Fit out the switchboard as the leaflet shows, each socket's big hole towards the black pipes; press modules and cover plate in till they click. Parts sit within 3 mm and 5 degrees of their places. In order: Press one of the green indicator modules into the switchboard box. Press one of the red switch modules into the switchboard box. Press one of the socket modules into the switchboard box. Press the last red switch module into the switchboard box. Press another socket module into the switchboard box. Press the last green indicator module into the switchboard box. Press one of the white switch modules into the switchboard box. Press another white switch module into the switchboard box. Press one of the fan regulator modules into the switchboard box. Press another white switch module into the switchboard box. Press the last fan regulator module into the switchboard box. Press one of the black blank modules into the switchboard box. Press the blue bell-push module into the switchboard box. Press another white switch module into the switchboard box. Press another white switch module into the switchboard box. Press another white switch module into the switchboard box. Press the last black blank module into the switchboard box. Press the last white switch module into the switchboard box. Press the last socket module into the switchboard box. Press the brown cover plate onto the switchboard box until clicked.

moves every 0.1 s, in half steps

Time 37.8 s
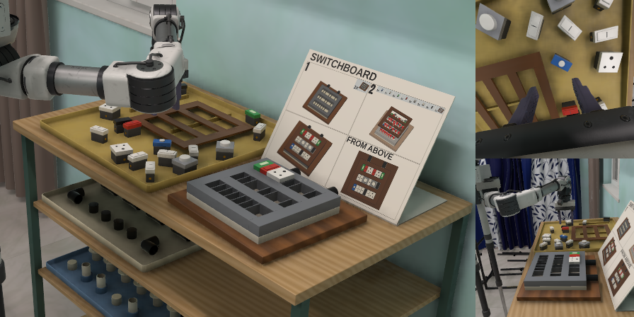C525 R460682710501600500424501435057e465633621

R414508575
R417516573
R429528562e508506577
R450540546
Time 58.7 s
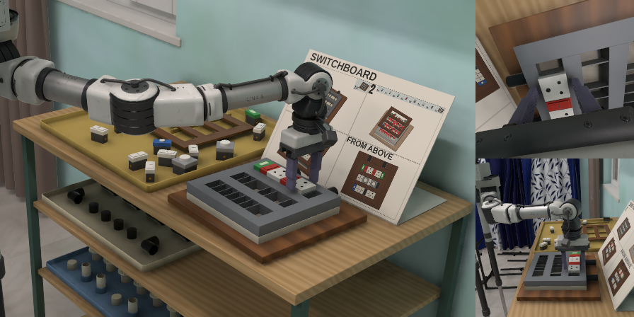C525 R544689632500600500423500436057e458638604

R490460528501508501500
R481468553501516501500
R471478578503524503500
R465488595504532504500e506500513
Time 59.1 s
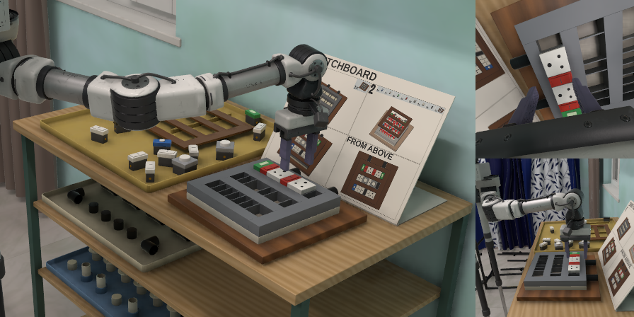C525 R540682642499600501417500445057e459637605

R463494602506536503500e508500515
R460498604504536502500
R461500606504534502500
R461500606506534503500
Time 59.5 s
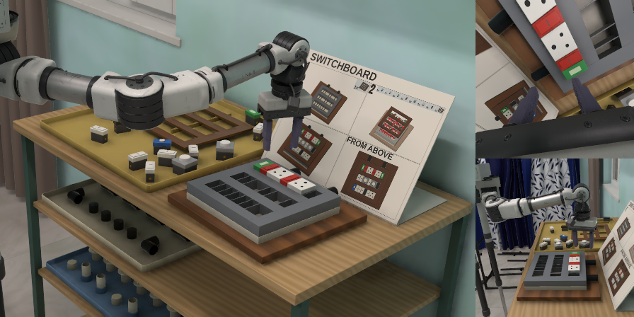C525 R532681664499600505405501468057e461638609

R461500606506536503500
R461500606504536502500e511508536
R461500606504534502500e514504542
R463500604506534500500e514500542
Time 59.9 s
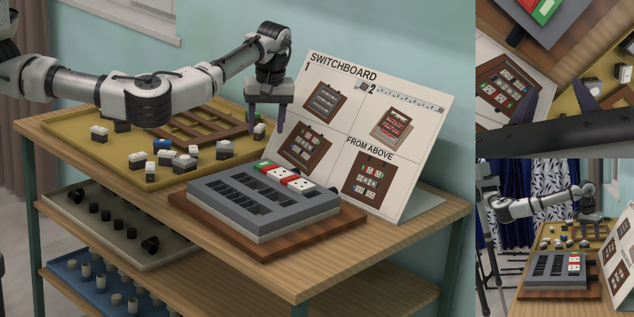C525 R524681686500600509400500492057e463640617

R464502606506536500500
R470498609506536500500
R472500609506536500500
R479500608506536500500
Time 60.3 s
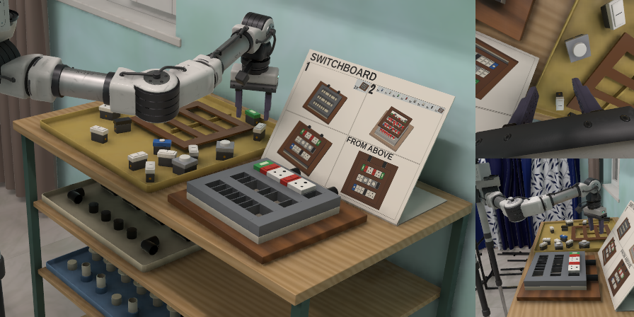C525 R517681709503599512402500518057e466641628

R486500610504534499500e509494578
R493500612504534499500e507488588
R500502613506536497500e503486592
R509504611506536497500
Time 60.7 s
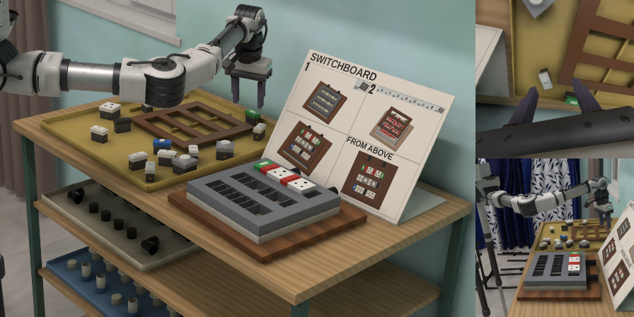C525 R516681732507599515410500543057e468639646

R516506607504534496500
R518514603503532497500
R517526590503530497500
R513538564503526497500
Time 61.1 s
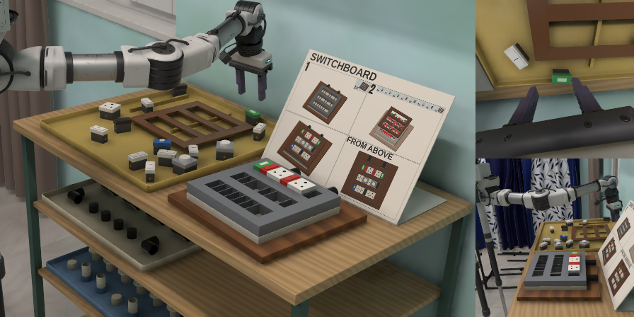C525 R519684754512598515422499563057e464638669

R510544537502520496500
R506536516502514496500
R504524504503508497500
R501512499501504499500
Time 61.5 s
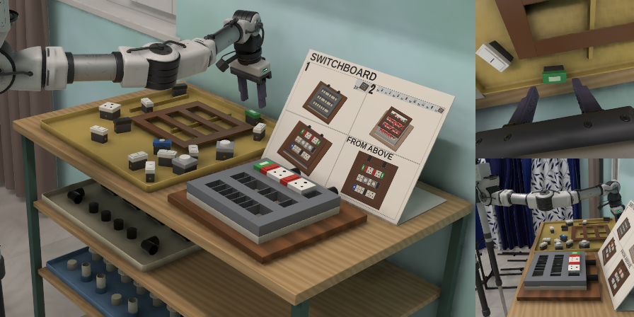C525 R521691759515598516430500571057e462641675

hold
R500500500
hold
hold
R501504501500504500500
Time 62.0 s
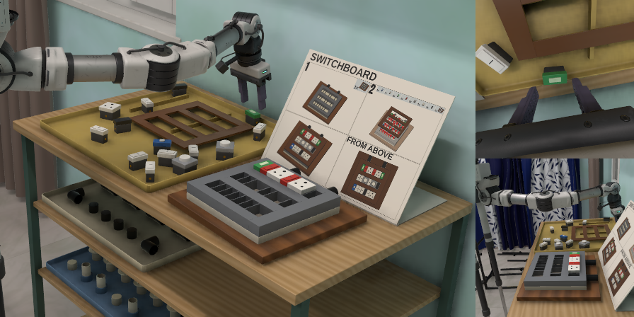C525 R521692759516598515430500572057e462642674

R503508503500510500500
R503514506500518500500
R503516506500520500500
R503524503500516500500e497502508
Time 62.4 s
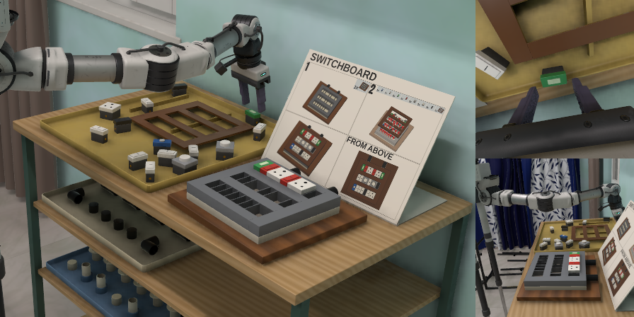C525 R521694760517598514438500579057e461643677

R503526500499510499500
R500522500
R499516501
hold
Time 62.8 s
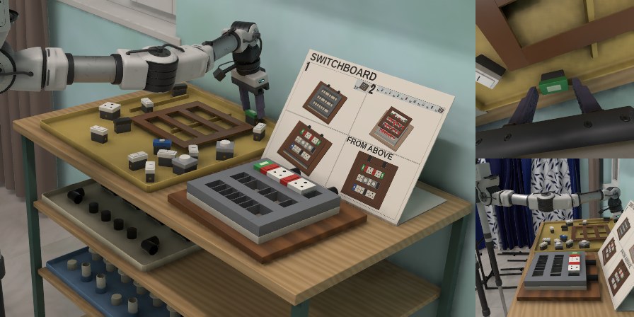C525 R521699760518598512442500581057e461644677

hold
R500500500500500500460
R500500500500500500460
R500500500501500501460
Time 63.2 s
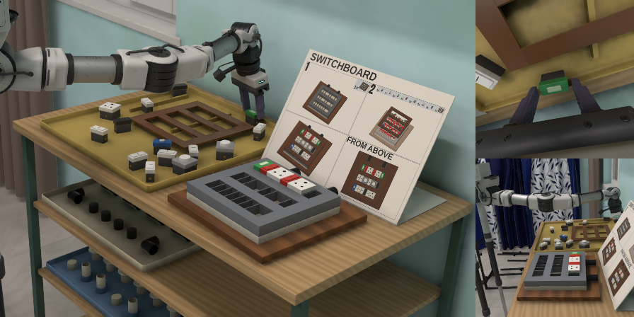C525 R521699760518598513442500581049e461644677

R500500500501500501460
R501500499500500500490
R500492500500500500490
R500480500500500500490
